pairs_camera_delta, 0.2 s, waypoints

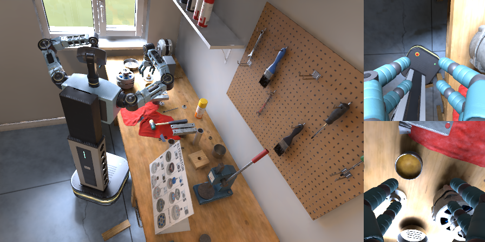R -277 -377 1768, -19 64 74, -80 34 -50, 68, tips 19 -42 131, 19 42 131, -19 42 131, -19 -42 131. L -651 -425 1713, -20 65 74, 94 -9 33, 36, tips 19 26 131, 19 -26 131, -19 -26 131, -19 25 131. Base. Camera 1281, 19 -66 -72

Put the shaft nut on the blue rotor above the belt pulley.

R: position x=+68 y=+28 z=-12 rotation rx=-0.2 ry=+11.9 rz=+13.9 grip=+1 thumb thumb_x=+0 thumb_y=+0 thumb_z=+0 index index_x=+0 index_y=+0 index_z=+0 middle middle_x=+0 middle_y=+0 middle_z=+0 ring ring_x=+0 ring_y=+0 ring_z=+0 | L: position x=+0 y=+0 z=+0 grip=-1 index index_x=+0 index_y=+0 index_z=+0 middle middle_x=+0 middle_y=+0 middle_z=+0 ring ring_x=+0 ring_y=-1 ring_z=-1 | base forward=+0 left=+0 turn_left=+0.0
